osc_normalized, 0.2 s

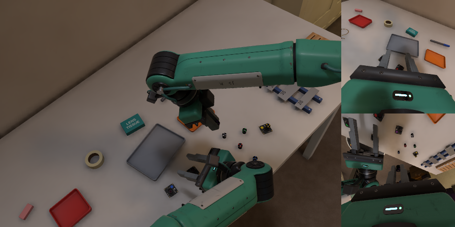R 668 -67 210, -34 -31 -89, 72 -69 -3, 13. L 664 36 107, 82 33 -46, 38 -93 1, 43. Camera 360 204 870, 51 -26 -82, -62 -77 -13

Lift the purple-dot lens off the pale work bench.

[0.010, 0.002, 0.022, -0.049, 0.009, -0.003, 0.81, 0.000, -0.259, -0.065, 0.000, 0.000, 0.000, 0.22]
